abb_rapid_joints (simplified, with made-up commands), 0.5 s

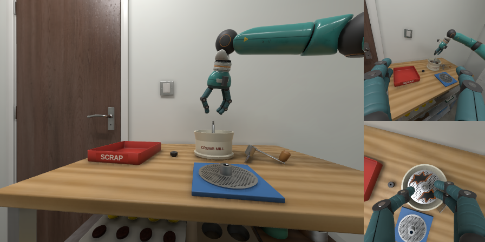R joints 111 90 -64 102 -93 88 -40, 574 -366 187, 40 -10 -91, -22 -98 1, 38, tips 0 -28 145, 12 28 146, -12 27 147. L joints 46 58 29 131 -76 61 -90, 440 180 318, 48 -87 -7, -87 -49 8, 126, tips 0 75 145, 12 -74 147, -12 -74 147. Torso joints 393. Base. Head -25 0. Camera 179 -38 141, 91 -42 0, -42 -91 0
T_ROB_R: MoveAbsJ [110.5,90.3,-63.8,101.5,-93.0,88.0,-39.5], v10, fine, tool0;
T_ROB_R: g_MoveTo 38.5;
T_ROB_R: Set_thumb [0.0,-28.2,145.5];
T_ROB_R: Set_index [11.5,27.7,146.3];
T_ROB_R: Set_middle [-11.5,27.2,146.7];
T_ROB_L: MoveAbsJ [45.8,58.2,28.7,131.1,-76.3,61.0,-89.6], v10, fine, tool0;
T_ROB_L: g_MoveTo 126.1;
T_ROB_L: Set_thumb [0.0,75.1,145.4];
T_ROB_L: Set_index [11.5,-74.1,146.5];
T_ROB_L: Set_middle [-11.5,-74.1,146.5];
Set_torso [393.4];
Set_base [0.0,0.0,0.0];
Set_head [-25.0,0.1];

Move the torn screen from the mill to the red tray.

T_ROB_R: MoveAbsJ [109.7,89.7,-64.0,102.1,-94.4,87.2,-36.3], v20, fine, tool0;
T_ROB_R: g_MoveTo 39.2;
T_ROB_R: Set_thumb [0.0,-28.2,144.9];
T_ROB_R: Set_index [11.5,27.1,146.2];
T_ROB_R: Set_middle [-11.5,27.3,146.7];
Set_base [-0.1,0.0,0.0];
Set_head [-25.0,0.0];
